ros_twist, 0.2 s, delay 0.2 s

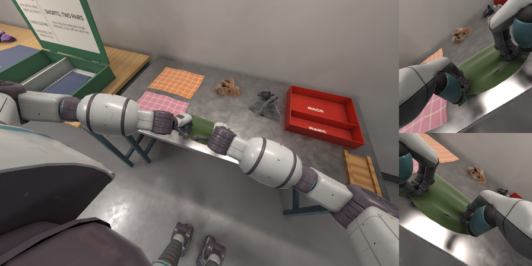R 529 96 20, 2 1 -100, 99 13 2, 0, tips 20 59 149, 32 66 154, 6 64 152. L 512 268 19, 1 -1 -100, -100 0 -1, 0, tips 21 -58 149, 31 -68 153, 6 -66 152. Base. Head 24 57. Camera 155 28 671, 49 22 -84, 41 -91 0

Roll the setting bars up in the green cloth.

right_twist: {linear: {x: 0.000, y: 0.000, z: 0.000}, angular: {x: 0.00, y: 0.00, z: 0.00}}
right_gripper: {position: 0.000}
right_thumb: {thumb_x: 0.000, thumb_y: 0.000, thumb_z: 0.000}
right_index: {index_x: 0.000, index_y: 0.000, index_z: 0.000}
right_middle: {middle_x: 0.000, middle_y: 0.000, middle_z: 0.000}
left_twist: {linear: {x: 0.000, y: 0.000, z: 0.000}, angular: {x: 0.00, y: 0.00, z: 0.00}}
left_gripper: {position: 0.000}
left_thumb: {thumb_x: 0.000, thumb_y: 0.000, thumb_z: 0.000}
left_index: {index_x: 0.000, index_y: 0.000, index_z: 0.000}
left_middle: {middle_x: 0.000, middle_y: 0.000, middle_z: 0.000}
cmd_vel: {linear: {x: 0.000, y: 0.000}, angular: {z: 0.00}}
head: {pan: 0.00, tilt: 0.00}
